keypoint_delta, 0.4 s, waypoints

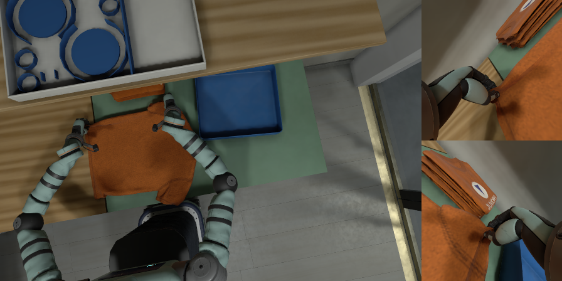R -169 1175 295, -4 98 18, -18 -18 97, 0, tips 15 37 102, 18 49 105, 5 42 103. L -528 1205 198, -4 98 18, 18 18 -97, 0, tips 14 -37 103, 18 -48 105, 5 -44 104. Base. Camera 1244, 0 99 11, 100 0 0

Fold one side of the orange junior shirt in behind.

R500498503501499506501498506t503528483i498476488m499494496 L499500507499499505499498505t504471483i499523488m499509495 B500500500
